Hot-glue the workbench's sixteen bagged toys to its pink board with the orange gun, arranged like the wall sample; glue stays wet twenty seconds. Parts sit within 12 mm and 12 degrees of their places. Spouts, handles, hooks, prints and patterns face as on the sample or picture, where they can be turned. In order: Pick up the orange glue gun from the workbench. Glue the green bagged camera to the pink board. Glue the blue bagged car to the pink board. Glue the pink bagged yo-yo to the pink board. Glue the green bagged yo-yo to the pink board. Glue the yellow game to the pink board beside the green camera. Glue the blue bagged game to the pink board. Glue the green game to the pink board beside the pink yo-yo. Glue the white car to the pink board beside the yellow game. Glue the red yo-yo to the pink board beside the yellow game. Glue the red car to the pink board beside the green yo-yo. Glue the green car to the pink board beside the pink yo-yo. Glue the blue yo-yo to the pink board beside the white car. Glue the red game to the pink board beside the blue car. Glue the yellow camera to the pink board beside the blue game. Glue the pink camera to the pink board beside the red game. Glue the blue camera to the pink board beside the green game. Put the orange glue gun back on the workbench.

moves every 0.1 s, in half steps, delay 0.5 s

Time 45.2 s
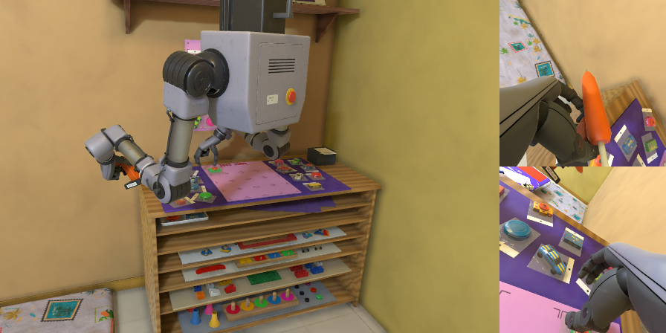C518 R453640651501600500400501490052t515514624i524582626m505580625r489540565l473538559e530603598 L387623577551543575581446476029t515484625i523425626m505455563r488457556l472460551e452607494

hold
hold
R500510500
R500522500499500503500 Lt502489498i499513497
R500540500
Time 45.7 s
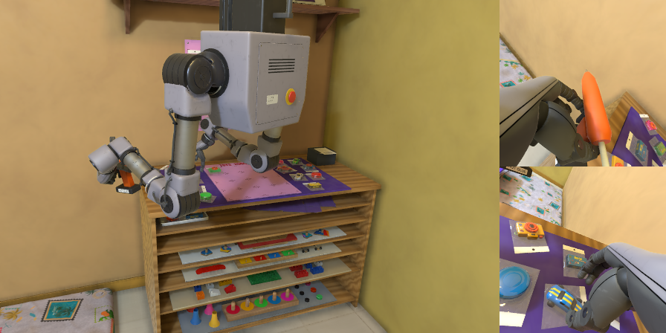C518 R445640638501600500401501511052t515514624i524581626m505580625r489540566l473538560e521607579 L387622570542547578590468470029t515484625i523426626m505455563r488457556l472460551e459608483

R500550500t500502500i500498500m500498500
R500544500t500505500i500495500m500495500
R500528500t500501500i500499500m500499500
R500514500t500505499i500498499m500498499r500500499l500500499
Rt500501500i500498500m500499500r500499500l500499500
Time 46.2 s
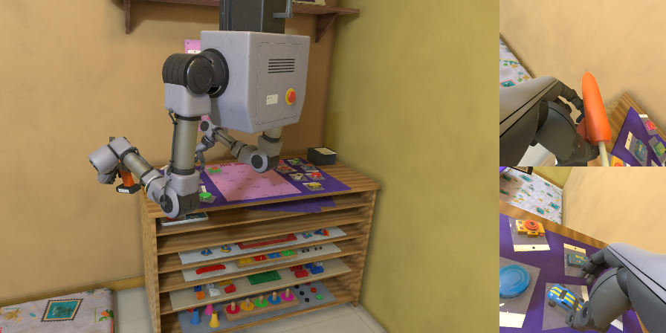C518 R444645638500600500401500511052t515514624i524581626m505580626r489540566l473538560e522607579 L387622570542546578590468470029t515485624i523426626m505455563r488457556l472460551e459608483

Rt500502500i500498500
Rt500506500i500497500m500497500r500500498l500500499
Rt501511499i500495500m500494499r500500497l500500497
Rt501512498i500494499r500500497
Rt501511498i500495499m500495499r500500497l500500497
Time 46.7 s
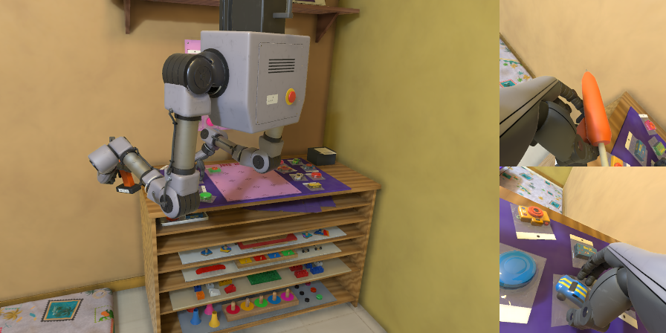C518 R445652638500600500401500511045t515517624i523577625m505576625r489540566l473538559e522607578 L387622570542546578590468470029t515485624i523426626m505455563r488457556l472460551e459608483

Rt501510498i500494499m500494499r500500497
Rr500500497l500500498
Rr500500497l500500498
R497498499r500501497l500501498
R499482498l500501498
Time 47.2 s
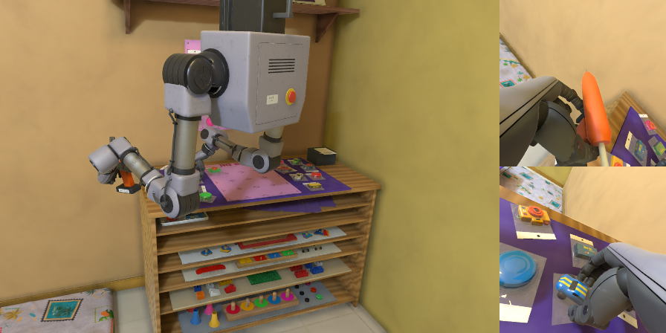C518 R445652638500600500401500511036t515522624i523573625m505572625r489540563l473537556e522607578 L387623570542546578590468470029t515485624i523426626m505455563r488457556l472460551e459608483

R498462501
R497446511500496500500r500501499l500501498
R498444527500488500500
R493462558502474499500
R488480584502462499500t500511498r500501499l500501499
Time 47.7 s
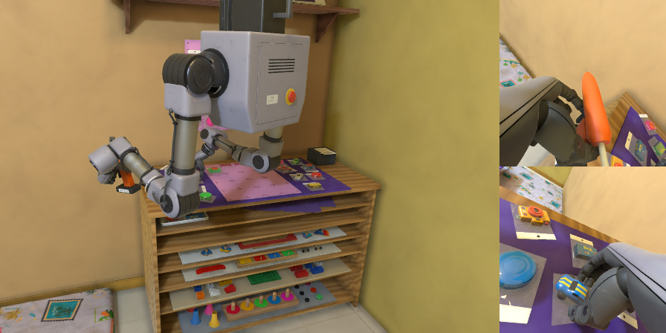C518 R444650638500600500401500511035t515522624i523572625m505571625r488541558l473538553e522607578 L387623570542546578590468470029t515485624i523426626m505455563r488457556l472460551e459608483

R490490581500464500500
R495494557500474500500
R498498524500486500500
hold
hold
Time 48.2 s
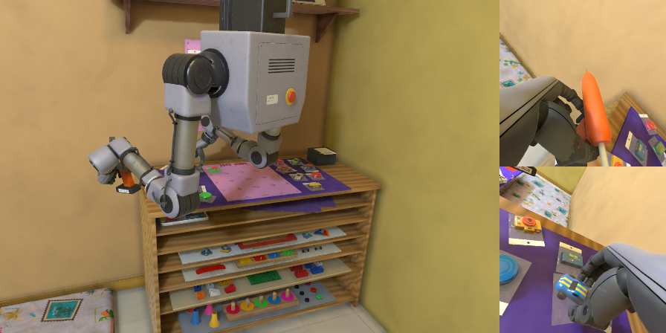C518 R443640649500600501400500492035t515522624i523572625m505571625r488542557l472539551e519603594 L387623570542546578590468470029t515485624i523426626m505455563r488457556l472460551e459608483

hold
R498500501 B500499499
B500493491
B499482475
B498470458
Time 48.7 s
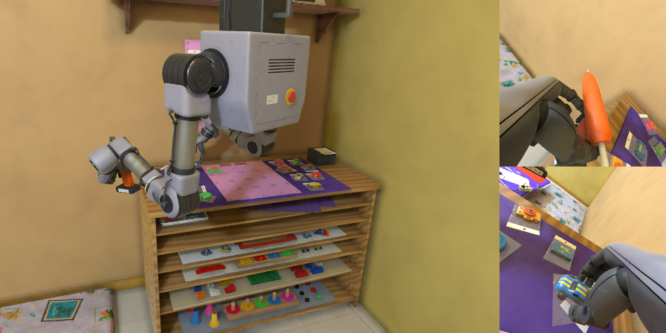C518 R442639657500600500402500480035t514522624i523572625m505571625r488542556l472540550e517598604 L387622570542546578590468470029t515485624i523426626m505455563r488457556l472460551e459608483

B497459445
B496453437
Rt502510498r500501500l500501500 B495452435
B495454436
B496460445
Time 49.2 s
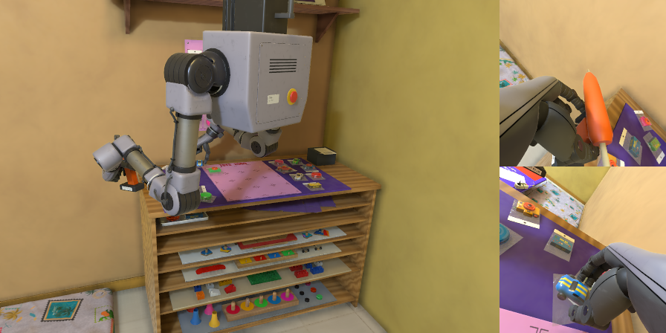C518 R456639665500600500401500487035t514522624i523572625m505571625r488542556l472540550e527598608 L395622582548547575588468464029t515485624i523426626m505455563r488457556l472460551e461608491

B498470458
L492498495 B499482475
hold
hold
hold
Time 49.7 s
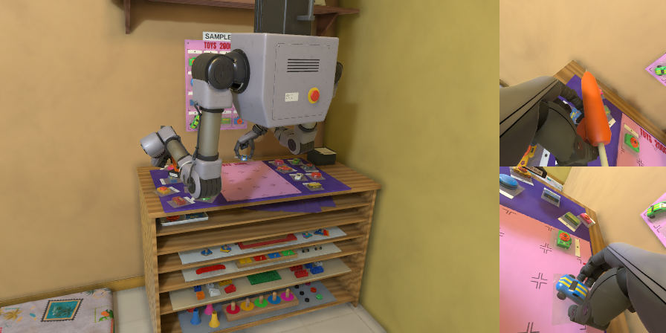C518 R512639691500600501401500510035t515522624i523572625m505571625r488543556l472541550e567598618 L433623625564546562577468445029t515485624i523426626m505455563r488457556l472460551e475608520

hold
hold
hold
hold
hold
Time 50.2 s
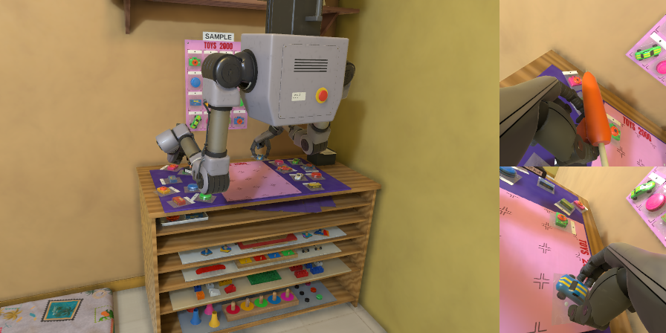C518 R521639694500600500401500514035t515522624i523572625m505571625r488543556l472541550e574598619 L440622631566547559574468441029t515485624i523426626m505455563r488457556l472460551e478608525

hold
R503510501
R503522501
R502540499498500501500
R500550500
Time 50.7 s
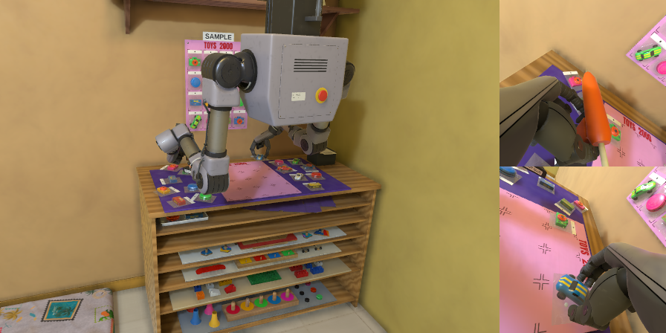C518 R521639694500600500401500514035t515522624i523572625m505571625r488543556l472541550e574598619 L440622631566546559574468441029t515485624i523426626m505455563r488457556l472460551e478608525

R500542500
R500526500t500508499i500496500m500496499
R500514500t500503500i500499500m500499500
Rt500499500i500500499m500501500
Ri500501500
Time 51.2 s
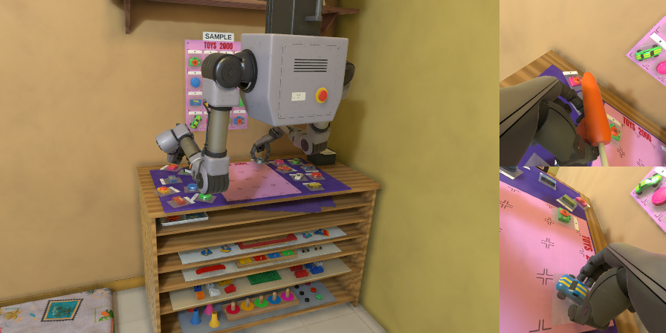C518 R522647694500600500401500514035t515522624i523572625m505571625r488543556l472541550e574599618 L440623631566546559574468441029t515485624i523426626m505455563r488457556l472460551e478608525

Rt500499500i500501500m500501500
Ri500501500m500501500
Rt500497500i500503500m500503500
Rt500496500i500504500m500504500
Ri500503500r500499501l500499501
Rm500502500r500498504l500499504
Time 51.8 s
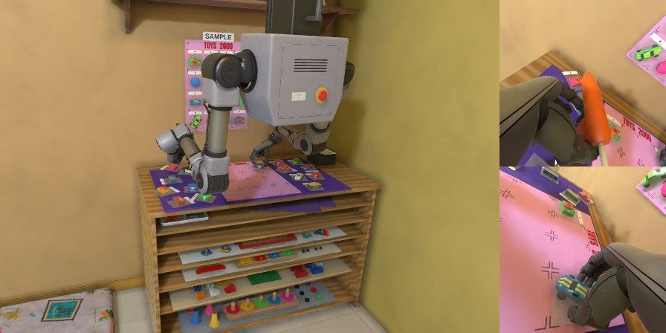C518 R522650694500600500401500514039t515520624i523574625m505573625r488543556l472541550e573599618 L440623631566546559574468441029t515485624i523426626m505455563r488457556l472460551e478608525

Rr500497506l500499504
Rm500501500r500498507l500499504
Rr500499505l500499504
Rr500500503l500499504
Rr500500502l500499503
R498498501l500499502
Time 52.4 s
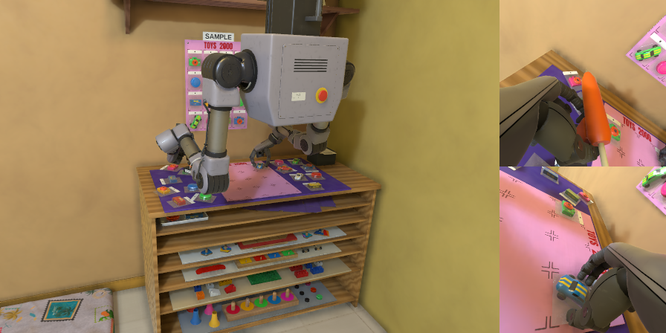C518 R522651694500600500401500514047t515516624i523577625m505577625r488541560l472540554e573599618 L440622631566546559574468441029t515485624i523426626m505455563r488457556l472460551e478608525

R500482500
R501464502t500498500i500502500m500502500
R509456506t500495500i501506500m500505500
R520456518500502500500t500494500i501506500m500506500
R547470539500506500500
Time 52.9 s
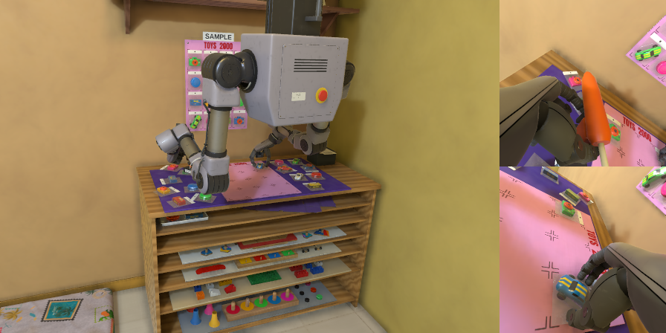C518 R522650694500600500401500514047t515516624i523577625m505578625r489540566l473538559e573599618 L440623631566546559574468441029t515485624i523426626m505455563r488457556l472460551e478608525

R572490557500508500500i500502500
R589498570500510500500
R586498569500510500500
R568500555500508500500
R544500534
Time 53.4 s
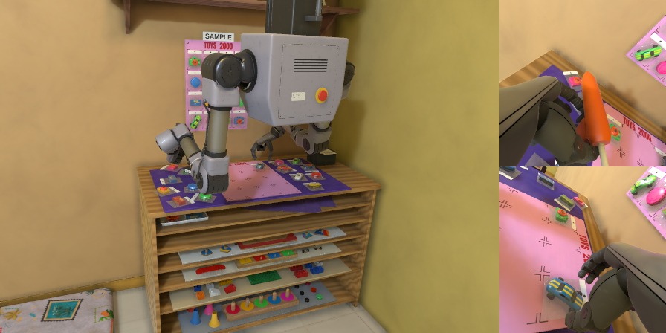C518 R527641698500600500401500516058t515510624i524583625m505584625r489540566l473538559e578597621 L440622631566546559574468441029t515485624i523426626m505455563r488457556l472460551e478608525

R521500515502502499500
hold
hold
hold
hold
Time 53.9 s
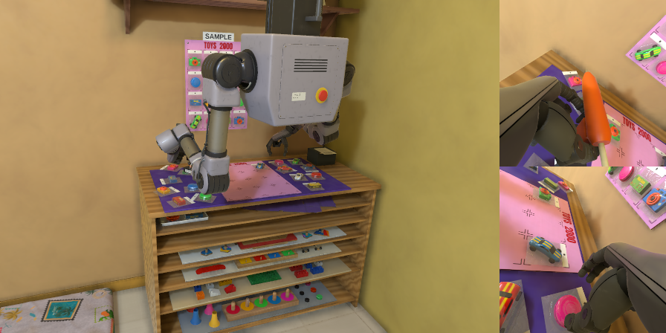C518 R546640713500600500403500523060t515510624i524584625m505584625r489540566l473538559e588589632 L440622631566546559574468441029t515485624i523426626m505455563r488457556l472460551e478608525

hold
R500510500498500501500
R499524498
R497540499
R498550501t500503500i500498500m500498500
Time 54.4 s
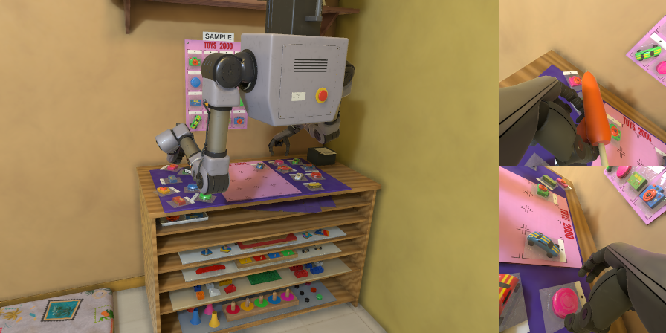C518 R547640714500600501403500524060t515510624i524584625m505584625r489540566l473538559e589589632 L440623631566546559574468441029t515485624i523426626m505455563r488457556l472460551e478608525

R500544500t500501500i500499500m500499500
R500528500t500506500i500497500m500498500r500500499
R500514500t500501500i500498500r500500501
Rt500501500i500499500r500500501
Rt500505500i500497500m500497500r500500499l500500499
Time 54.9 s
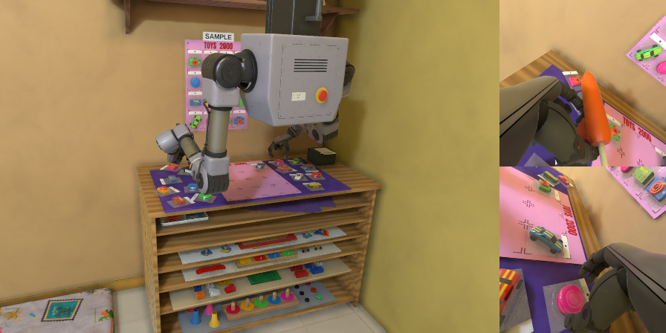C518 R547648714500600499403500524059t515510624i524584625m505584625r489540566l473538559e586589633 L440623631566546559574468441029t515485624i523426626m505455563r488457556l472460551e478608525

Rt501510499i500495500m500495499r500500497l500500497
Rt501512499i500494500m500494499
Rr500500497l500500497
Rt500510499i499494500m500495500r500500497l500500498
Ri499493500r500500497l500500498
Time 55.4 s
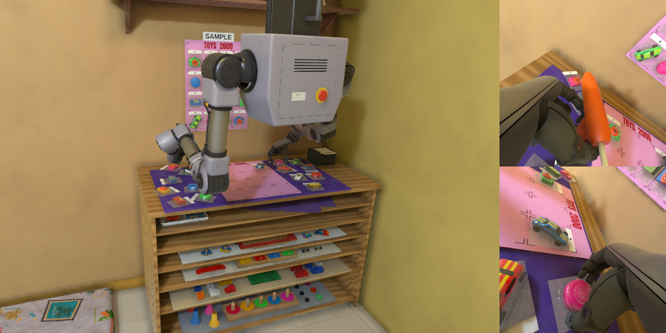C518 R547652714500600500403500524053t515513624i524581625m505582625r489540566l473538559e585589633 L440622631566546559574468441029t515485624i523426626m505455563r488457556l472460551e478608525

Rt500511498i499493499m500495499r500500497l500500498
R500498500m500495499r500501497l500501498 L499498498499500498500
R500480500t501512498r500501497l500501498 L505500492493500492500
R499458498l500501498 L514500485486498485500
R494446487500502500500 L526500473475496471500
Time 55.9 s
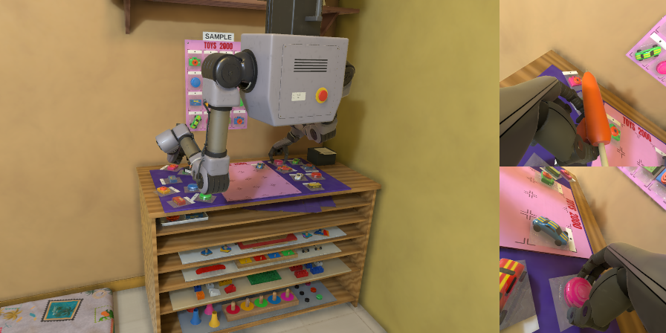C518 R547652714500600500403500524043t515518624i523577626m505576625r489540561l473538555e585589633 L440623631566546559574468441029t515485624i523426626m505455563r488457556l472460551e478608525

R489450467500508500500r500501499l500501499 L535502460464496459500
R476468433500516500500 L538502451458496453500
R465484404500520500500 L541504447454494451500
R469494409498518501500r500501499l500501499 L542504449456494450500
R479496438498514501500 L540504455459496452500
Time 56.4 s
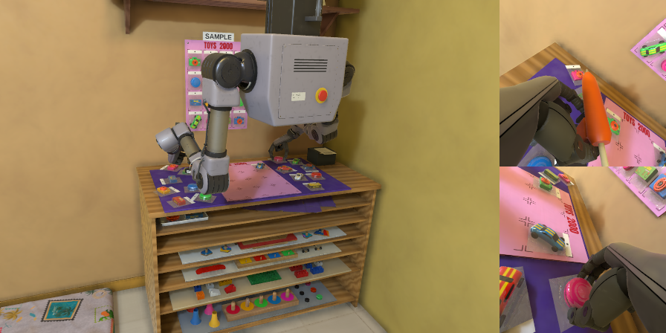C518 R546644713500600500403500524043t515519624i523577625m505576625r488541557l473539552e588590631 L443623628571544555570453447029t515485624i523426626m505455563r488457556l472460551e478608524

R489498474 L530502468468498463500
R496498493500502500500 L518500480478500476500
L508500490488500488500
L502500496
hold
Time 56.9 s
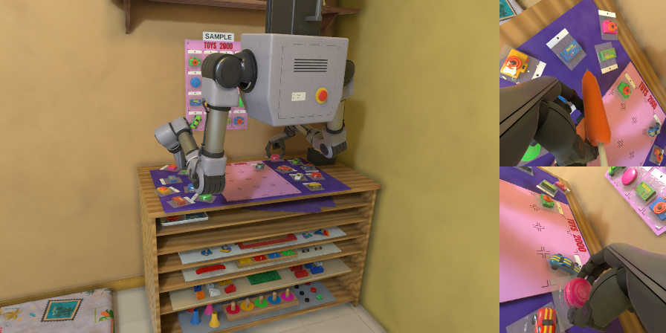C518 R540639693500600500408500539043t515519624i523577625m505576625r488543556l472540551e593600612 L455623614584528545542412477029t515484624i523426626m505455563r488457556l472460551e474608522

hold
hold
hold
hold
L499500498
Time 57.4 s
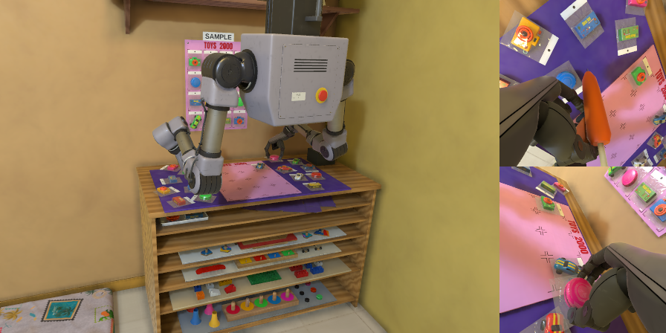C518 R539639692500600500408500540043t515519624i523577625m505576625r488543556l472540550e593601611 L458623611587524543532406487029t515484624i523426626m505455563r488457556l472460551e472608521

hold
Rt502512498
hold
hold
B497500496
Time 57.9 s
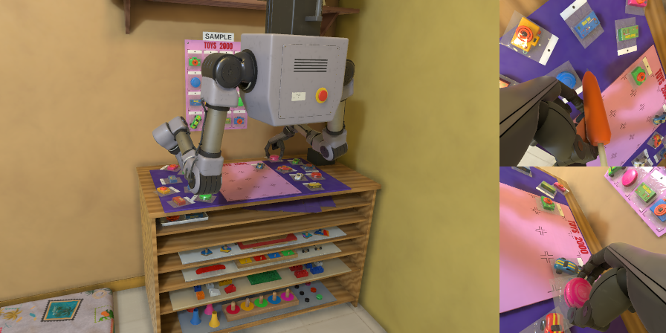C518 R539639692500600500408500539043t515519624i523577625m505576625r488543556l472540550e593601611 L458623611587524543532406486029t515484624i523426626m505455563r488457556l472460551e472608521

B487499486
L502500499 B474499471
B461499456
B450499443
B443499435
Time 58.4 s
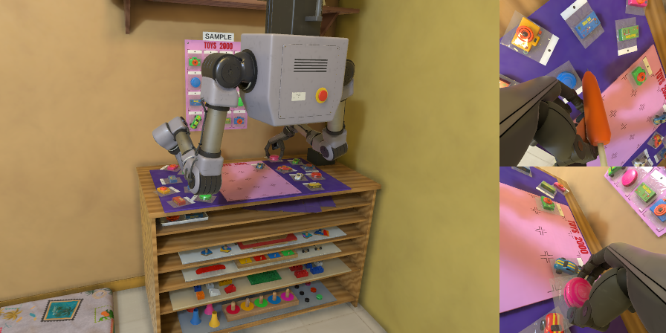C518 R540639692500600500408500540043t515519624i523577625m505576625r488543556l472540550e594601611 L458623611587524543532406486029t515484624i523426626m505455563r488457556l472460551e472608521

B440499431
B437499428
B439500430
B446500438
B456499449
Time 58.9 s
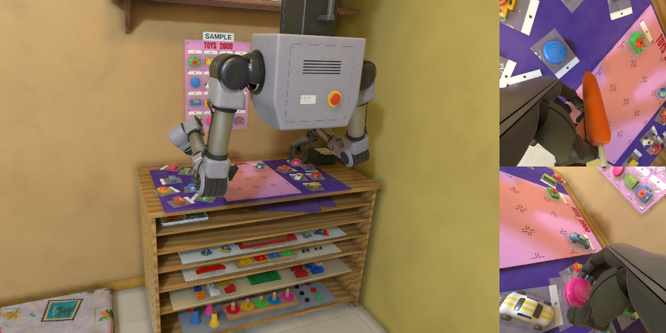C518 R577639671500600500416500555043t515519624i523577625m505576625r488543556l472540550e616601582 L482623605593524527529406481029t515484624i523426626m505455563r488457556l472460551e480608514

B466499460
B479499475
hold
hold
hold
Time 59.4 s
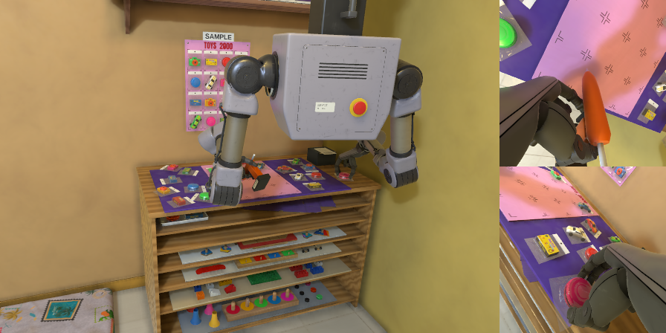C518 R622639630500600500432500573043t515519624i523577625m505576625r488543556l472540550e638601534 L514624589597524504524406475029t515484624i523426626m505455563r488457556l472460551e490608501

hold
hold
hold
hold
hold
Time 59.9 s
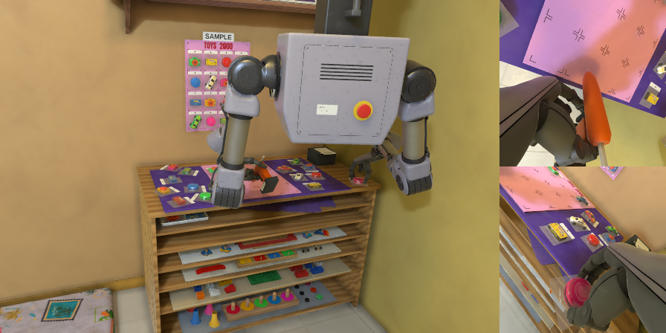C518 R628639623500600500435500576043t515519624i523577625m505576625r488543556l472540550e641601526 L519623587597524500523406473029t515484624i523426626m505455563r488457556l472460551e491608499

hold
L501516502498502501500t504485498i498516496r500500501l500500501
L501532506t505475495i498526492m500500501
L505538509498504501500t505466491i497534487
L504534507t505467491i497534487
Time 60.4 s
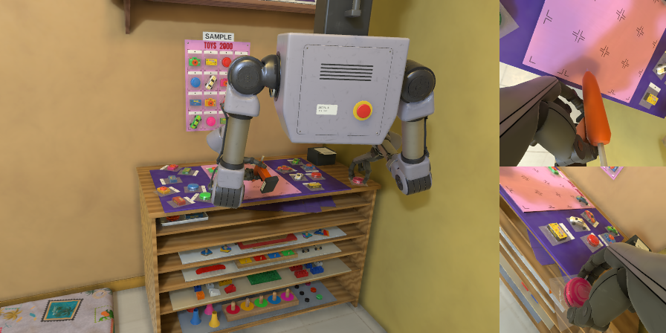C518 R628639622500600500435500576043t515519624i523577625m505576625r488543556l472540550e641601526 L519623586597524500523406474029t515484624i523426626m505455563r488457556l472460551e491608499

L502522503498502501500
Lt507470491m500500499r500500499l500500499
hold
hold
L500484500t507474493i498529490
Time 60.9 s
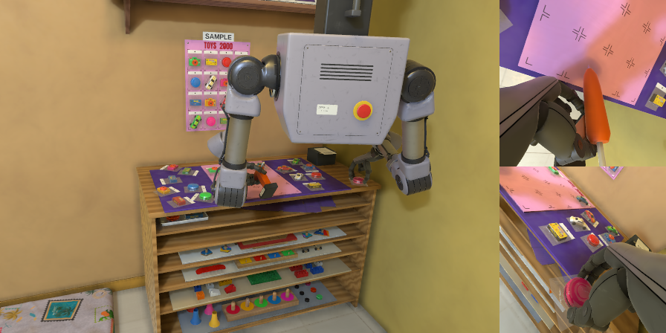C518 R629639622500600500435500576043t515519624i523577625m505576625r488543556l472540550e641601526 L520631587597524497523406474022t514479624i523429625m505455564r488457557l472460552e494608501

L500468500t507479495i498524492
L498460501t506483496i498520494
L499460503t505486497i498518495
L501474502t503487498i498516496
L500490500t503487498i498515496
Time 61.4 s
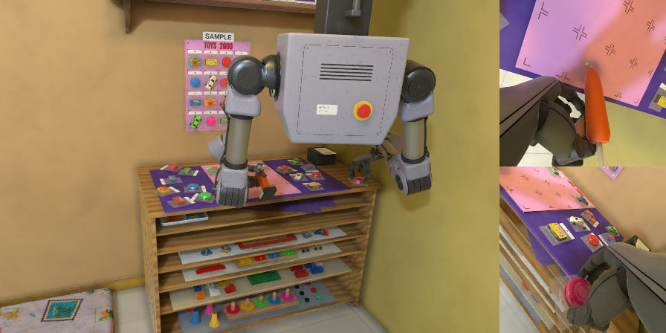C518 R628639622500600500435500576043t515519624i523577625m505576625r488543556l472540550e641601526 L520631587597525497523406474022t514479624i523429625m505455563r488457556l472460551e494608501

Lt503487498i498514497
hold
Lt503488498i498514497
hold
L501500502t503489499i499514497
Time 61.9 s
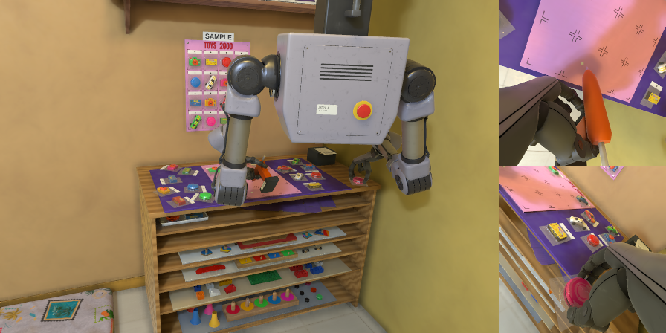C518 R628639622500600500435500576043t515519624i523577625m505576625r488543556l472540550e641601526 L520623587597525497523406474027t516483625i523427626m505455563r488457556l472460551e493608503

L509500515500504500500
L518500534500508500500
L535502565499514498500
Rt500511499 L549506592499520498500i499513497
L559504605500524500500
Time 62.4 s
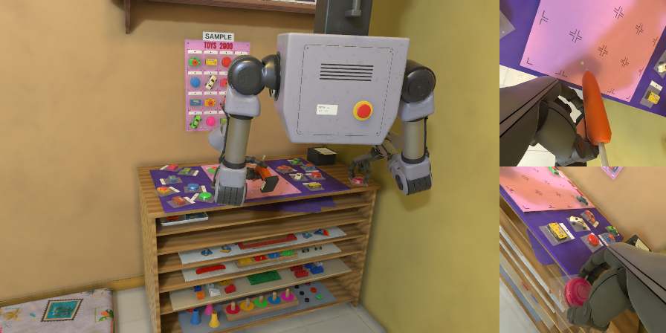C518 R628639622500600500435500576043t515519624i523577625m505576625r488543556l472540550e641601526 L520623587597525497523406474028t516484624i523426626m505455563r488457556l472460551e493608503

L560504607500524500500
L554506598500522500500
L550508591500520500500
L534518561500514500500
L517526532501506502500
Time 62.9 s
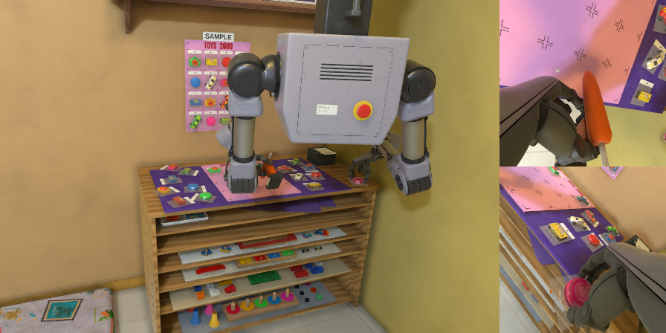C518 R628639622500600500435500576043t515519624i523577625m505576625r488543556l472540550e641601526 L530625605595524482518406471028t516484625i523426626m505455563r488457556l472460551e505602526

L505530509499500503500
L501524502
L499512503
hold
Rt502511498 L498500501
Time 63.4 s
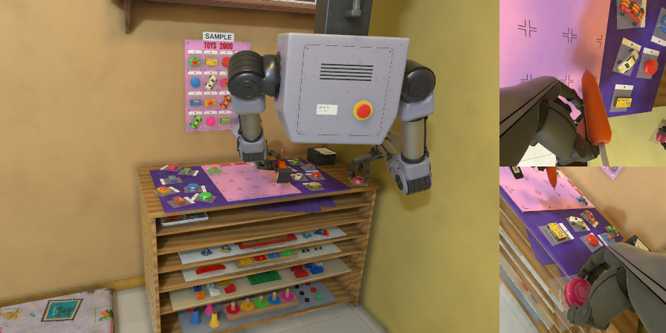C518 R629639623500600500435500576043t515519625i523577625m505576625r488543556l472540550e641601526 L541628624591523466512406469028t516484625i523426626m505455563r488457556l472460551e510587550

hold
Lt502486498i498516497
Lt503476495i498525493m500500501r500500501l500500501
Lt504466490i497535487
hold
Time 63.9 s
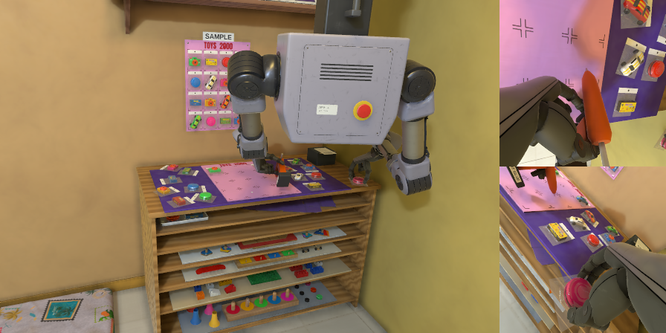C518 R628639622500600500435500576043t515519625i523577625m505576625r488543556l472540550e641601526 L541632625591523467513406469028t516484625i523425626m505455563r488457556l472460551e510586551

Lt506468491i497534487
Lt507470491m500500499r500500499l500500499
hold
L500498500t508472492i498530489
L500486500t507478495i498524492
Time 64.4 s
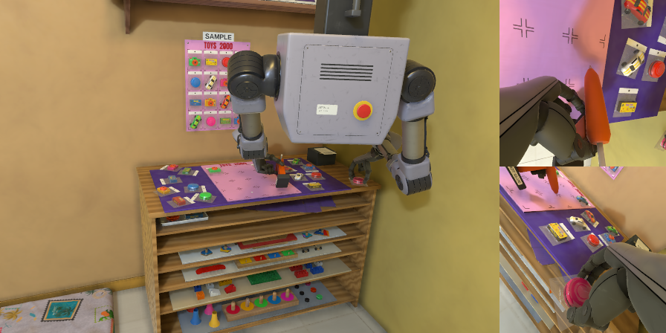C518 R628639622500600500435500576043t515519624i523577625m505576625r488543556l472540550e641601526 L541632625591523467513406469022t513479624i523429625m505455564r488457556l472460552e510586551

L500470500t506482497i498521494
L498462501t505485497i498518495
L498460501t505486498i499517496
L500472500t504486498i498516496
Lt504487498i499515496
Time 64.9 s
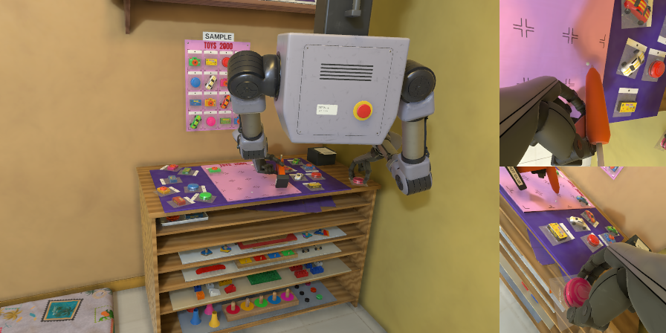C518 R628639622500600500435500576043t515519624i523577625m505576625r488543556l472540550e641601526 L541631625591523467513406469023t514480624i523429625m505455563r488457556l472460551e510586551

Lt503487498
Li498514497
Lt503488498
hold
Lt503489498i498514497 B499504505
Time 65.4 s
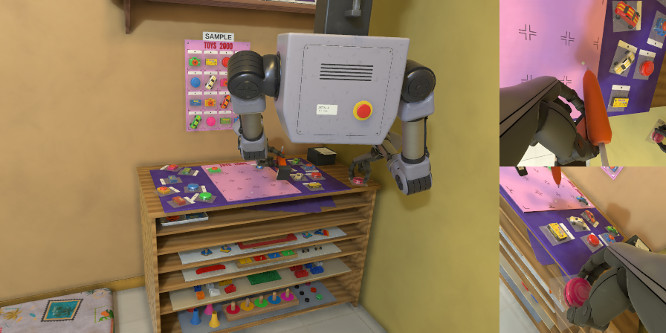C518 R628639622500600500435500576043t515519624i523577625m505576625r488543556l472540550e641601526 L541623625591524467513406469027t516483625i523427626m505455563r488457556l472460551e510587550

B496514517
B492528531
B488540545
B485549556
B483555564
